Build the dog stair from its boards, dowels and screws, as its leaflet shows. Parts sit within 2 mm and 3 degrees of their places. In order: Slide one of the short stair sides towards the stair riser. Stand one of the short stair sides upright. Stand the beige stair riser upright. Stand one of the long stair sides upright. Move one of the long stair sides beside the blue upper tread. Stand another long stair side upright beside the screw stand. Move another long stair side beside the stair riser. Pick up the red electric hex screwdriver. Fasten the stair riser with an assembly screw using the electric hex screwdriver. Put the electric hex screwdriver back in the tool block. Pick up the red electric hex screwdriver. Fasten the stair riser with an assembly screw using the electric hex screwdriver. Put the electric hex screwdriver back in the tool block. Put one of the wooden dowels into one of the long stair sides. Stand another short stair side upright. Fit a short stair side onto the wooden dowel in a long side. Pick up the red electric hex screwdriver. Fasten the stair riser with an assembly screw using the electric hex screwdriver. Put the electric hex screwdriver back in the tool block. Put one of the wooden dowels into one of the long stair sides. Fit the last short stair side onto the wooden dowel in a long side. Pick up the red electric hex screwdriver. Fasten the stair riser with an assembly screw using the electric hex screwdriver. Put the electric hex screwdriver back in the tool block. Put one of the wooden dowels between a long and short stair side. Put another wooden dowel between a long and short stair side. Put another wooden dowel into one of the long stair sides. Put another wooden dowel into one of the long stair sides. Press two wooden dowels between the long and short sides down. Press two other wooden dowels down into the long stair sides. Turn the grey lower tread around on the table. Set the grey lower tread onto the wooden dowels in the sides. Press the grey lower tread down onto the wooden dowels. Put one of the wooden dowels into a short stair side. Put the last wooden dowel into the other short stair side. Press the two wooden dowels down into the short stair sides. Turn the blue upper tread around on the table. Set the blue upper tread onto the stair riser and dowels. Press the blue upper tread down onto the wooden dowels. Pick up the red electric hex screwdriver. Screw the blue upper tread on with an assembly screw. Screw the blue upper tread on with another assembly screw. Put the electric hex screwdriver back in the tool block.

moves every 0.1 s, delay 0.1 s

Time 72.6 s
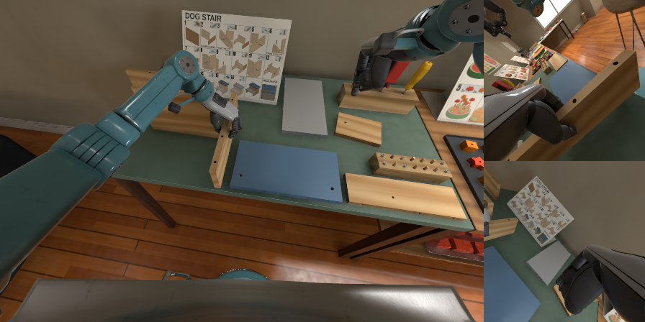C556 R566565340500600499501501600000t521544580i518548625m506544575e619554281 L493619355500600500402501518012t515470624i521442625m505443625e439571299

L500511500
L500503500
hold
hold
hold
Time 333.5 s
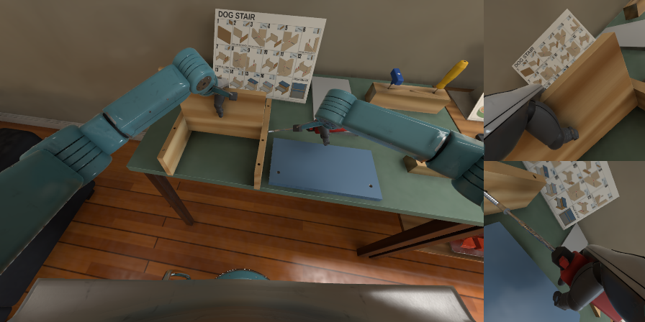C556 R572622356527596489522505597000t510524623i520540608m506530586e607565287 L489607373501600503479503402011t516478624i521451625m505451625e430570298

R499504498495502504500
R499503497495502505500
R499503497495502504500
R500504498495502504500
R499504498495502504500 Lt499456480m501515491
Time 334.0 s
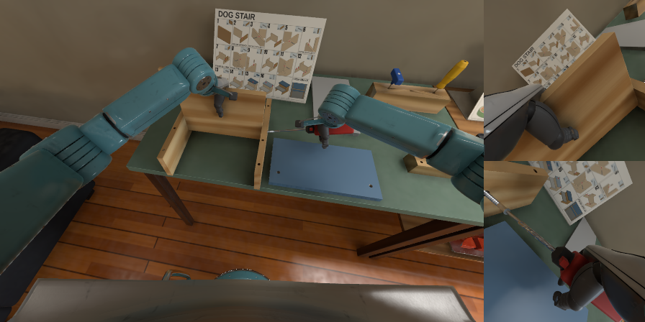C556 R571624354520596480524515596000t510524623i520540608m506530586e607565287 L489607373501600503479503402011t516478624i521451625m505451625e430570298

R499504498495501504500
R499504498495501504500
R500504498495502504500
R500504498495502504500 Li496530482m502516490
R499503498495502504500
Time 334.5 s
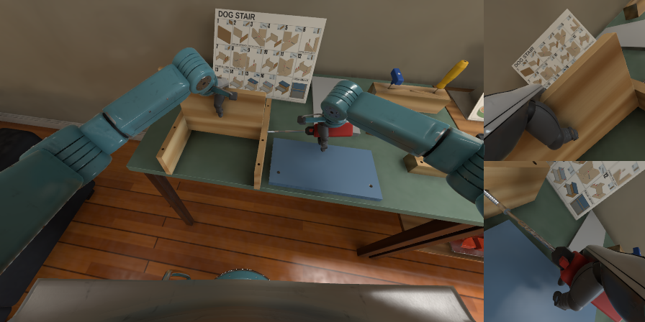C556 R571627353512595470526526593000t510524623i520540608m506530586e606566288 L489607373502600503479503402011t515477624i521451625m504451625e430570298

R499503498494502505500
R499503497494501505500
R499504497493501505500
R498504498493501505500
R498503498493501505500
